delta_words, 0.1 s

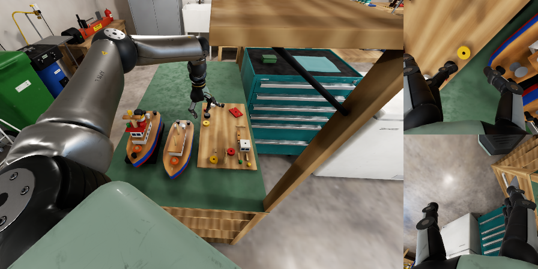R 508 332 -20, 0 100 0, -84 -1 54, 126, tips 0 -75 145, 23 74 147, 0 74 147, -23 74 147. L -3 521 611, 7 100 -3, -82 4 -58, 49, tips 0 34 145, 23 -101 130, 0 -33 147, -23 -102 130. Base. Head 33 48. Camera 1465, 0 75 66, 100 0 0

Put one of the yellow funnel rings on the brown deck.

R right 1 tipaway 0 L right 22 down 24 away 3 tipaway 3 cw 5 tipleft 2 open 1t500500500i500499499m500500500r500501501
